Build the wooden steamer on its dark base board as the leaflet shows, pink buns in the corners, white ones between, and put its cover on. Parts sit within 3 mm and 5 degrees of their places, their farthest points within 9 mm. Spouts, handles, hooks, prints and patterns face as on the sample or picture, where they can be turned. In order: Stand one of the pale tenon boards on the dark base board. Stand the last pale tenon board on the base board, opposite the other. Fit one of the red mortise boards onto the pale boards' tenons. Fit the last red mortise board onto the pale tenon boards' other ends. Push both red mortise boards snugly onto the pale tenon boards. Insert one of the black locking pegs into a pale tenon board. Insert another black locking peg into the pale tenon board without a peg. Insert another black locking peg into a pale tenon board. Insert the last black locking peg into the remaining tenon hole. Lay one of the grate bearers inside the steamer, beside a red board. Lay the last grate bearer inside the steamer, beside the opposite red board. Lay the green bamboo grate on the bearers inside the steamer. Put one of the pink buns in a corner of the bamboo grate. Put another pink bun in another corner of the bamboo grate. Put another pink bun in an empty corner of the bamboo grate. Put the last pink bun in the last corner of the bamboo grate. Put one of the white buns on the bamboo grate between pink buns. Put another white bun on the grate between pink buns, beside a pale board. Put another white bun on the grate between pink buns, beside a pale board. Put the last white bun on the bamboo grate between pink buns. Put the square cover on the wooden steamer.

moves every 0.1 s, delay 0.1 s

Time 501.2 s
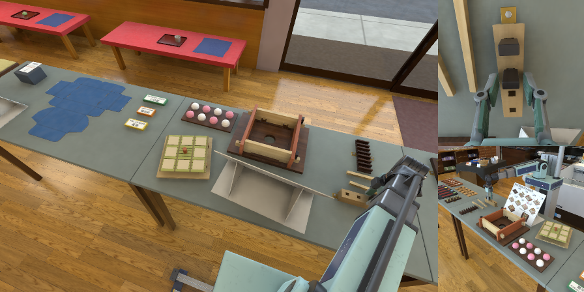C553 R658706338500600500467500406038e640644321

hold
hold
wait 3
R500493500
R500485500
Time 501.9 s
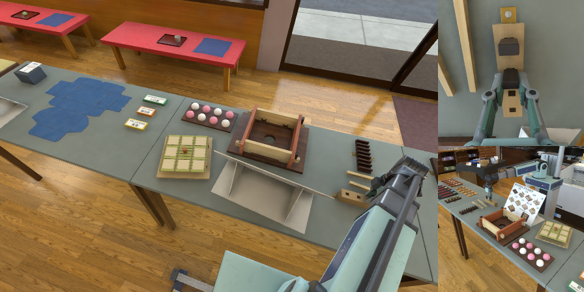C553 R658706338500600500467500406021e640644321

R500470500
R500460500
R498458501
R493465503
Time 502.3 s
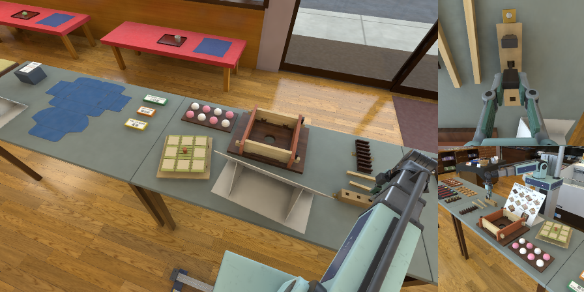C553 R658696338500600500467500406021e640638321

R481475510
R467483518
R450488527
R437491534
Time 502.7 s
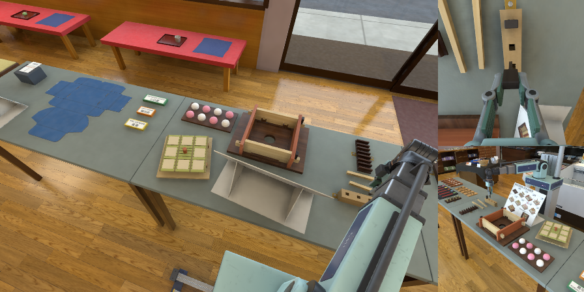C553 R650687343500600500467500406021e632629325

R429492538
R426492540
R425493540
R425493540
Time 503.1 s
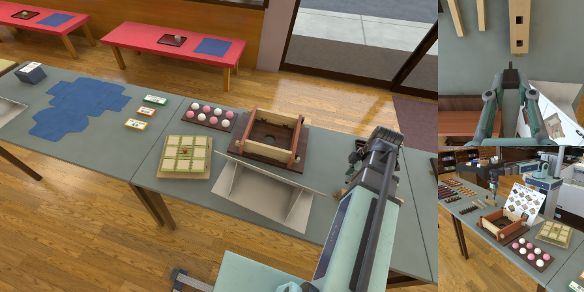C553 R627684356501600500467500406021e612627335

R425493540
R425493541
R425493541501501501500
R424493541
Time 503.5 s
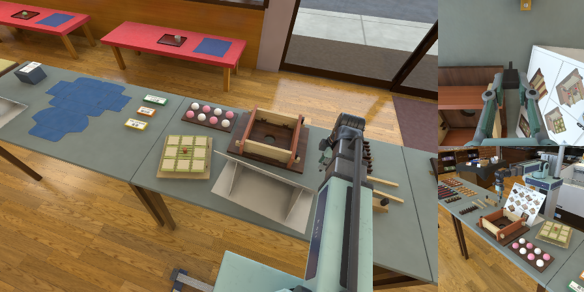C553 R605682367501600500467500406021e597625343

R424493541
R424493541
R425494541
R425494541
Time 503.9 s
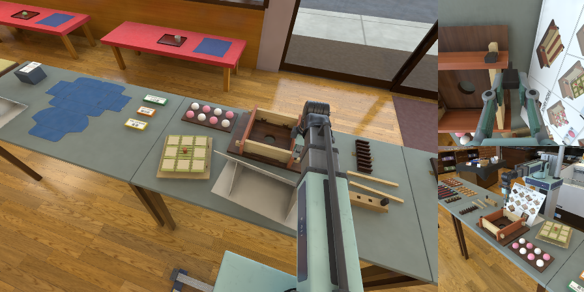C553 R581680381501600500466500406021e578623354

R425493541
R425493541500501501500
R425494541
R425495541
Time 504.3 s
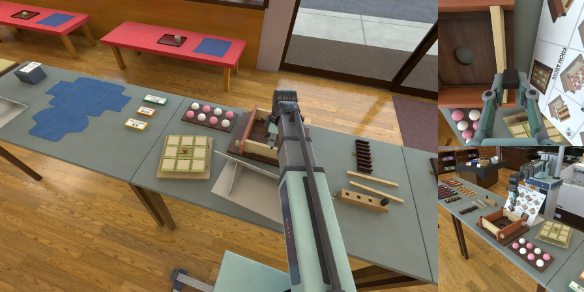C553 R557678394501600500466500406021e558622367

R426498540
R430503537
R444513530
R460522521
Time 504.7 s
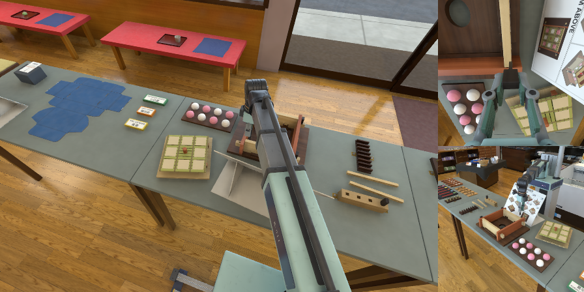C553 R533678407500600500465500406021e538621381

R478525512
R490524505
R497515502
R500508500
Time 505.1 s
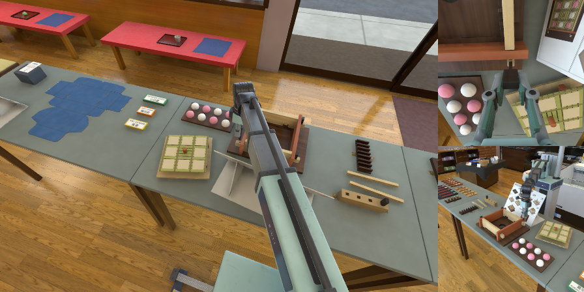C553 R525685411500600500465500406021e529627386

hold
hold
hold
R501502500
R503503499500499500500
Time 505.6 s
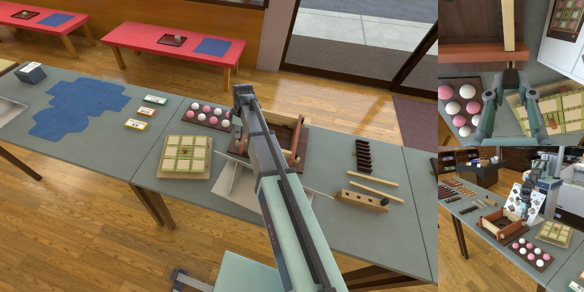C553 R525687411500600500465500406021e529629386

R503505499
R503506499
R502508500
R501509500
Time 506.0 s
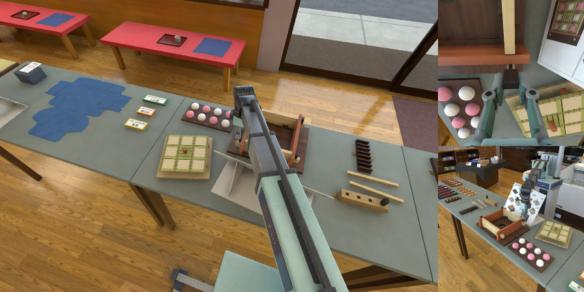C553 R526688411500600500466500406021e530630386

R500510500
R500512500
R499516500
R499520501
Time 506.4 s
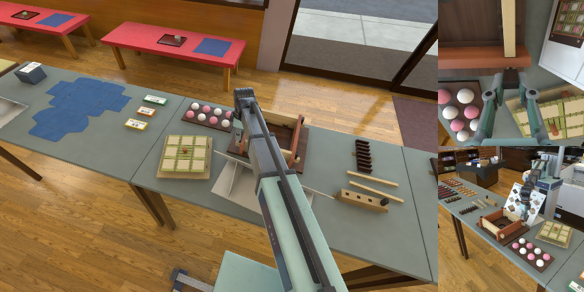C553 R526691411500600500466500406021e530632386

R499520501
R499519501
hold
R499509500
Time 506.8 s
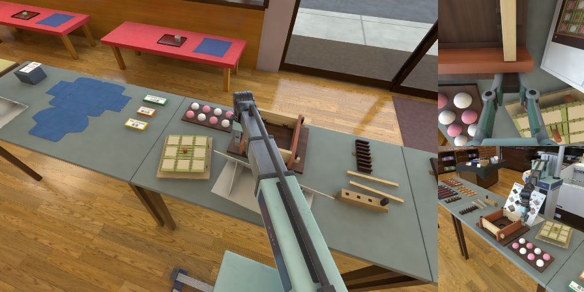C553 R526696411500600500466500406021e529637386

hold
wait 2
R499503500
R499502500500500501510
R499501500500500501508
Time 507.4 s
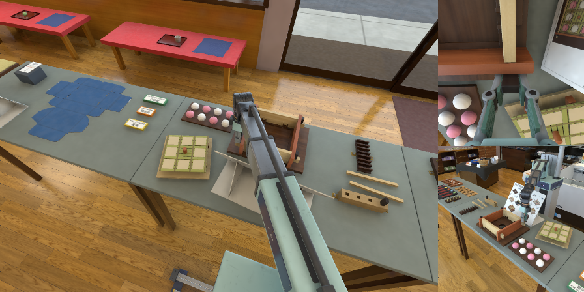C553 R526696411500600500466501406021e529637386

hold
R500500500
R501498500
R501493500
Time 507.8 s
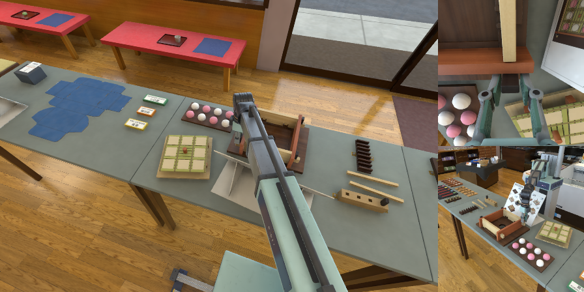C553 R526696411500600500466500406029e530637386

R500486500
R500475500
R501467500
R505470498500500499500
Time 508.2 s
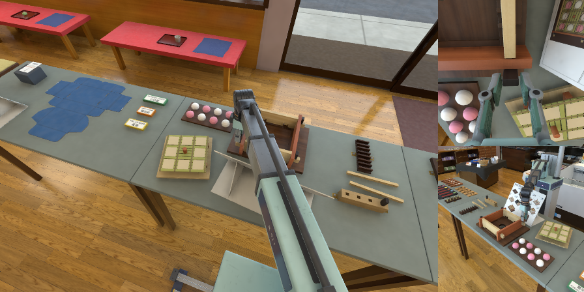C553 R526691411499600501466500406029e530634386

R508480496
R508490497
R505497498499500500479
R502502499
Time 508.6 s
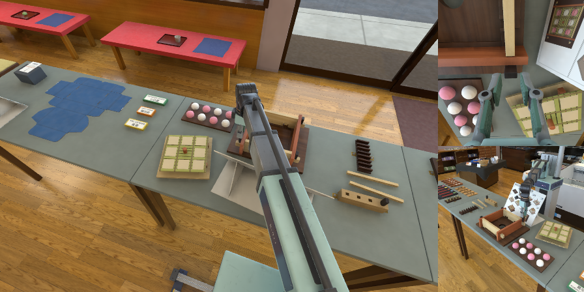C553 R528684410500600500466500406029e531627385

R500505500
R499509500
R500512500
R500514500
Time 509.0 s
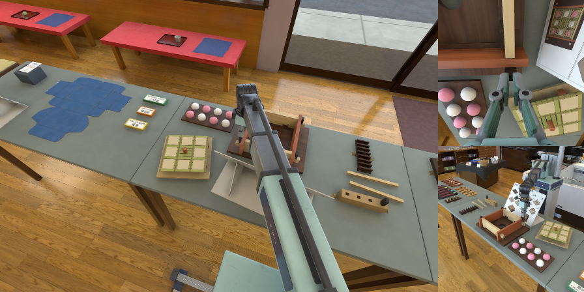C553 R528686410500600500466500406006e532628385

R500514500
R499518501
R499519501
R499517501
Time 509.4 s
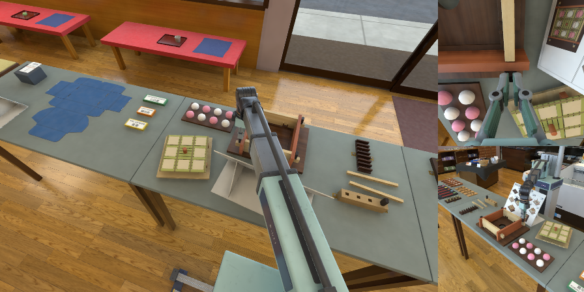C553 R529690410500600500466500406006e531632386

R499515500
hold
R499512500
hold
hold
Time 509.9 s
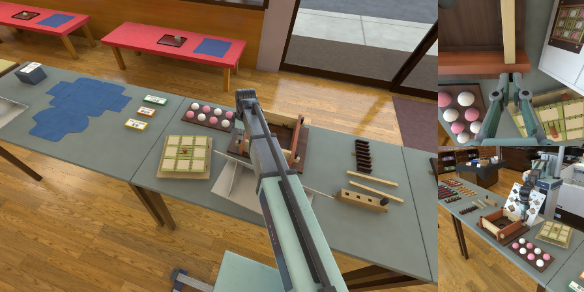C552 R525689413500600500465500406006e527631388

R499506500
R500501500
R501496500
R504491498
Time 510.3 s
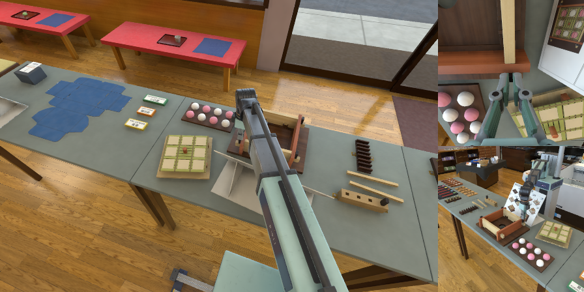C553 R529691410500600500466500406006e531632386

R514489492
R529490485
R547493475
R561496468
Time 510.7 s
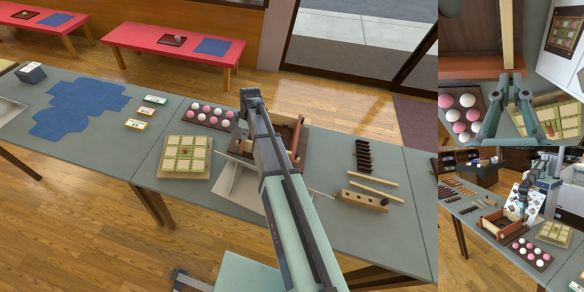C553 R534688407500600500466500406006e535630383

R570497462
R574499460
R576500460
R576500459
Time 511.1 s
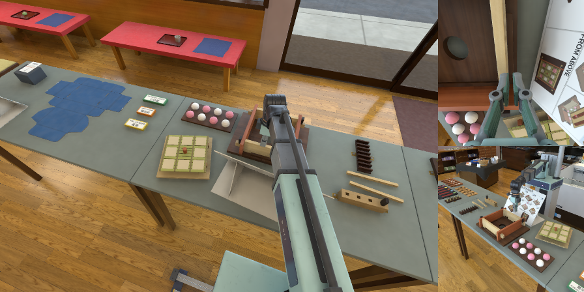C553 R556687395500600500466500406006e553629372

R576500459
R576500459
R576500460
R576500460500499499532
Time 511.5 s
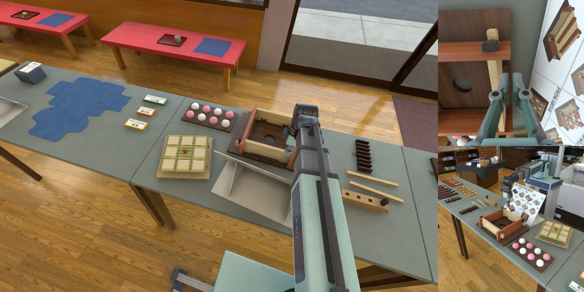C553 R581687382499600500466500406006e573629359

R576500460
R576500459
R576500459
R577500459
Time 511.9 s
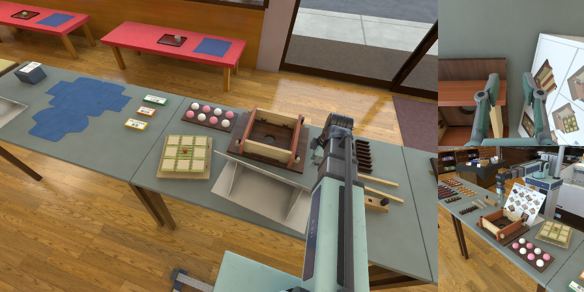C553 R605687368499600500467500406038e593629347

R577500460
R577501460
R576501460
R576501459
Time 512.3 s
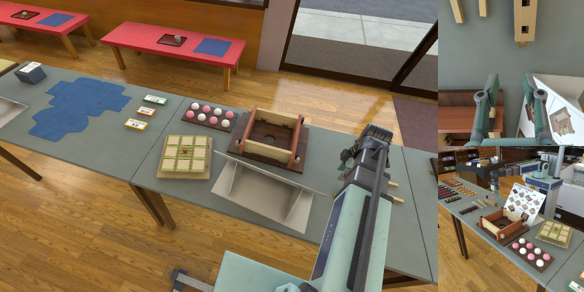C553 R630687355499600500467500406038e614629336

R576502459
R575504460
R570509464
R561514469
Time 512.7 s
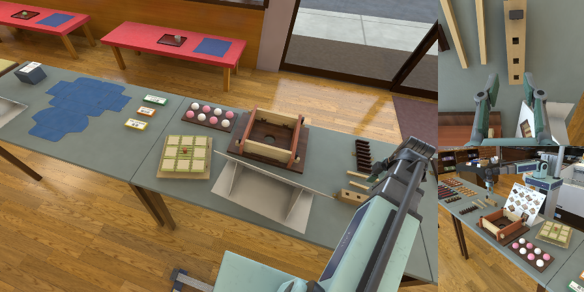C553 R654688342500600500467500406038e634629325

R543517478
R526518486
R512513493
hold
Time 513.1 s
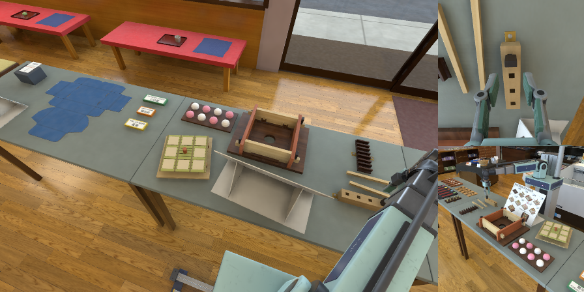C553 R668694334500600500467500406038e649634318

hold
hold
hold
R500506500
R500512500
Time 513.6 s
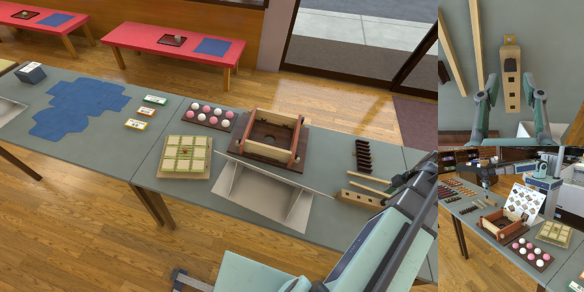C553 R669694334500600500467500406038e649635318

R500522500
R501529500
R501528501
R500522500
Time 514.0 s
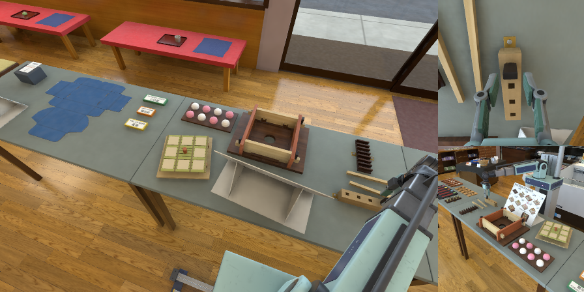C553 R669701334500600500467500406038e650640318

R500512500
hold
R500502500
hold
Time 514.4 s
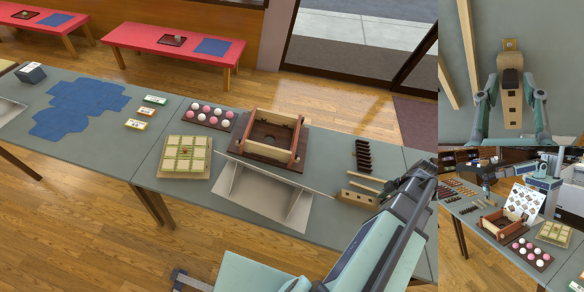C553 R669706334500600500467500406038e650644319

R500500500500500500462
hold
hold
hold
hold
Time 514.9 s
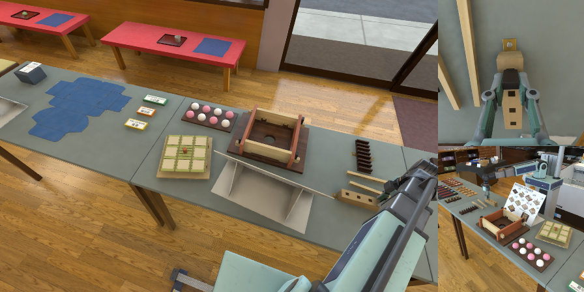C553 R669706334500600500467500406021e650644319

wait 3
R500493500
R500485500
R500470500
R499460500
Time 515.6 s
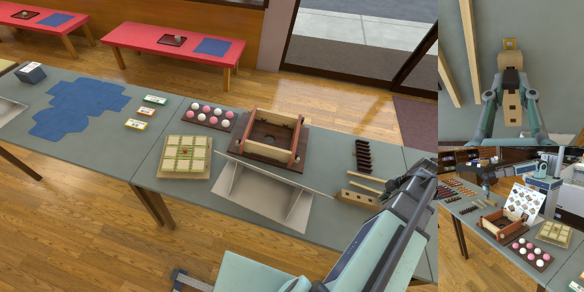C553 R669703334500600500467500406021e650643319

R498458502
R494465506
R485475516
R474483528
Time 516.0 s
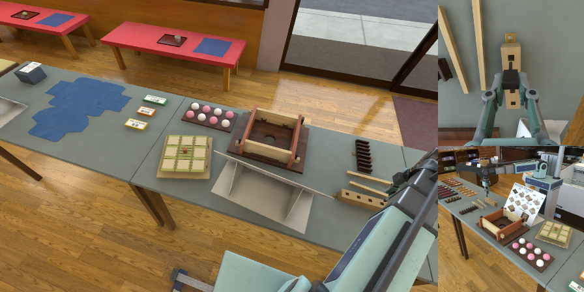C553 R668690335500600500467500406021e649633319

R461489542
R451492552
R445493559
R442493562
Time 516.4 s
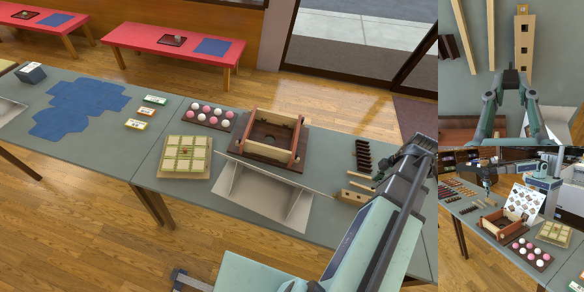C553 R656686349501600500467500406021e640629329

R441494563
R441494562
R441495562
R441494562
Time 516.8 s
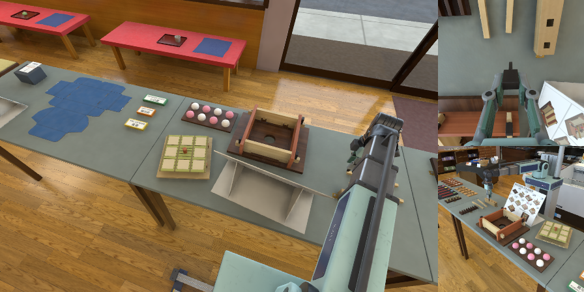C553 R635684371501600500467500406021e621626350

R441494563501501501500
R441494563
R441494563
R441494562
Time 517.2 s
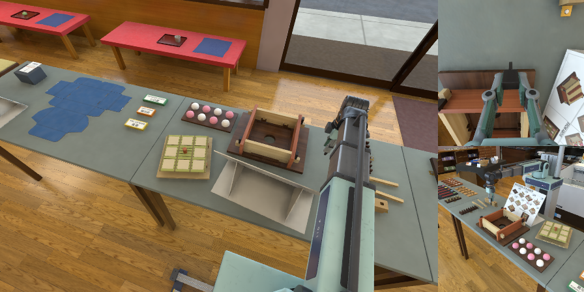C553 R618682389500600500466500406021e609625364

R441494562
R441494562
R441494563
R441494563500501500500
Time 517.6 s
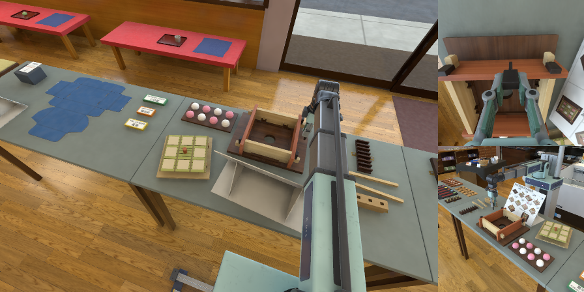C553 R599680410500600500466500406021e594624383

R441495563
R441495562
R441494562
R441494562
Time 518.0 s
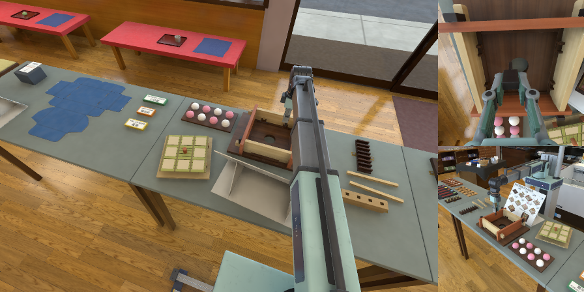C553 R578678433501600500465500406021e574622408

R441494563
R441496562
R443499561
R446505557
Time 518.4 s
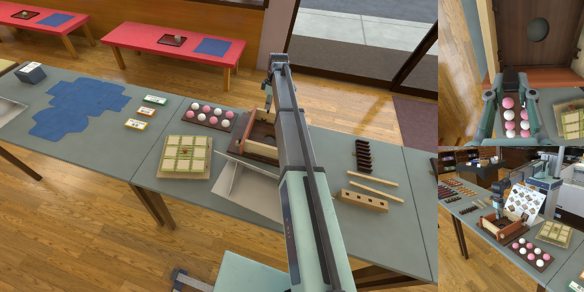C553 R561677451501600500465500406021e562620423

R457514546
R468522533
R482525519
R492524509
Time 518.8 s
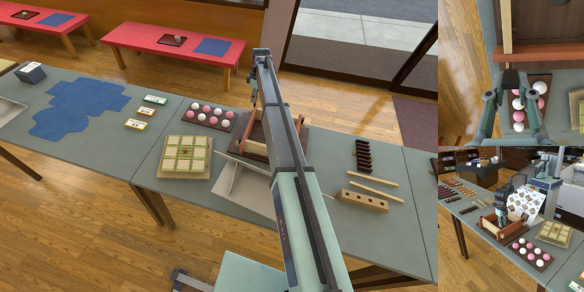C553 R548681465501600500465500406021e548623439

R498516503
hold
hold
hold
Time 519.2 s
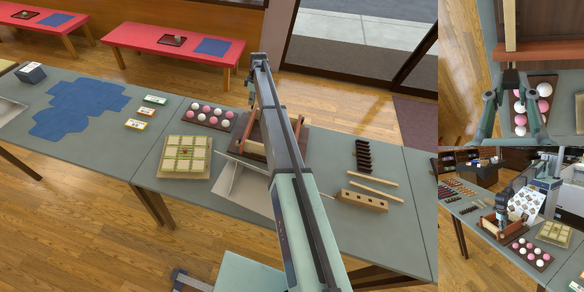C553 R546687467500600500465500406021e546629442

hold
R501502499
R502504499
R503506498
R503507499
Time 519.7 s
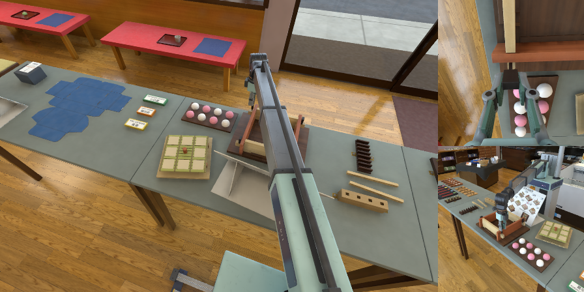C553 R547688466500600500465500406021e547630441

R502507499
R501508500
R500510500
R500513500
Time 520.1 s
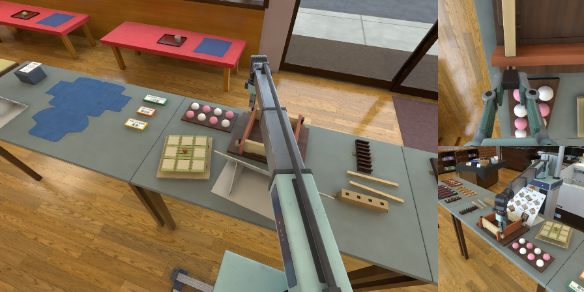C553 R547690466500600500465500406021e547631441

R500516500
R500520500
R500520501
R500520501500500501500
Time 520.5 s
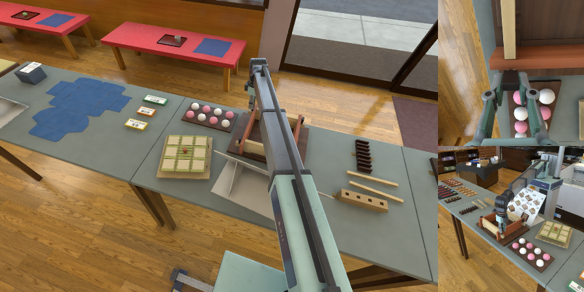C553 R547693467501600500465501406021e547634442

R500515501
hold
hold
hold
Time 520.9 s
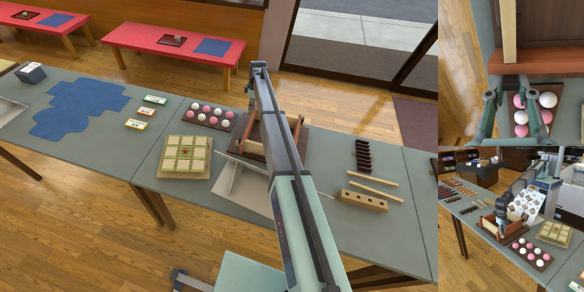C553 R547696467500600500465500406021e547637442

hold
R500504500
R500502500500500500510
R500501500500500500508
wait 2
R500498500
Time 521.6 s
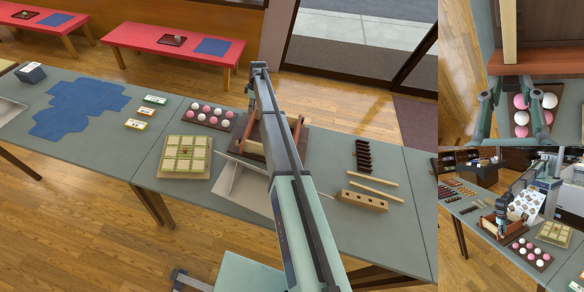C553 R547696466500600500465500406031e548638441

R500494500
R500487500
R500477500
R501470500
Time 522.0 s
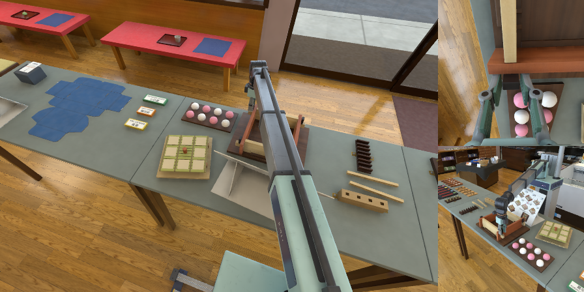C553 R547695466500600500465500406029e548636441

R504473499
R507481497
R507490497
R505497498500500500479
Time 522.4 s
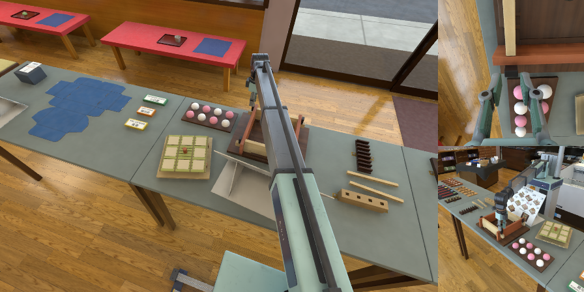C553 R548686466500600500465500406029e548629441

R502501500
R500505500
R500509500
R500512500
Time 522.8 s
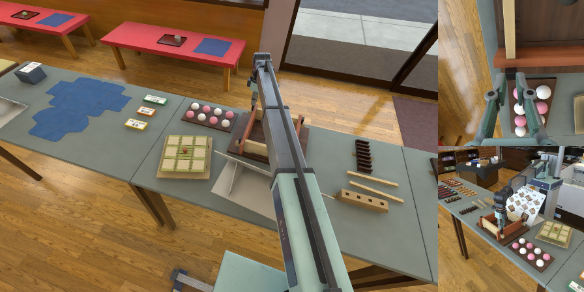C553 R549686465500600500465500406008e550628440

R500514500
R500514500
R500518500
R500520501
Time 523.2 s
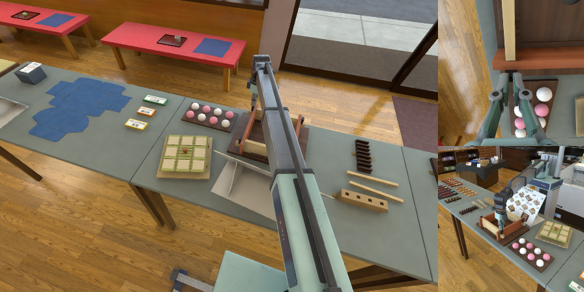C553 R549688466500600501465501406006e550631441

R500519500
R500516500
hold
R500516501
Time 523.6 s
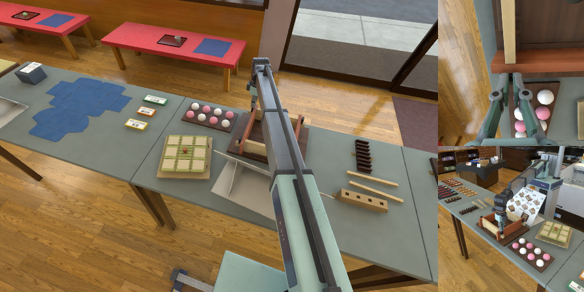C552 R547689468500600501464501407006e546631443

hold
hold
R500508501
R501501500
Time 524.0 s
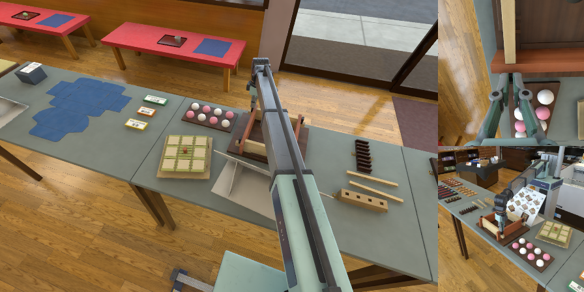C552 R546689468500600501464501407006e546631443

R501494500
R504487498
R515481489
R529479478
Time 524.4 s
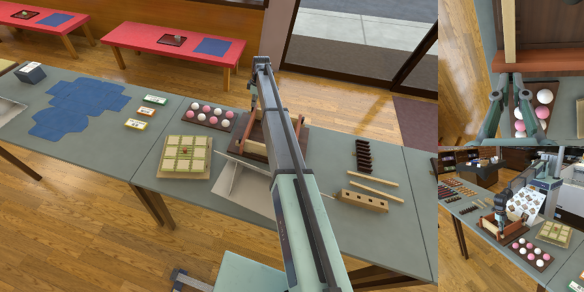C553 R545690468500600500465500406006e545633443

R547487465
R559495456
R567502450
R570506448
